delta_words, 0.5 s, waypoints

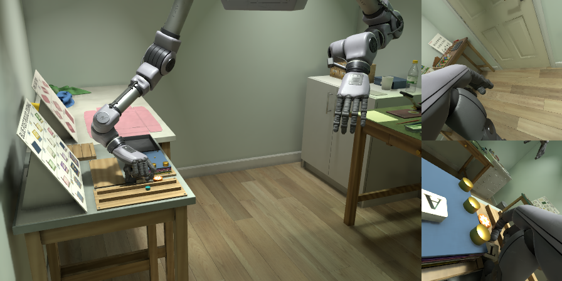R -236 595 1247, 16 96 -24, 92 -23 -31, 18, tips 15 23 108, 23 70 110, 5 44 74, -11 40 66, -27 38 59. L 368 329 1077, 0 100 0, 42 0 91, 96, tips 15 12 123, 26 -105 124, 5 -106 125, -16 -106 122, -40 -102 103. Base. Camera 595, 0 33 94, 100 0 0

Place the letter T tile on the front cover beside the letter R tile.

R away 1 tipaway 0 close 10t500505500i500490500m500500500r500500500l500500500 L right 0 B500500500
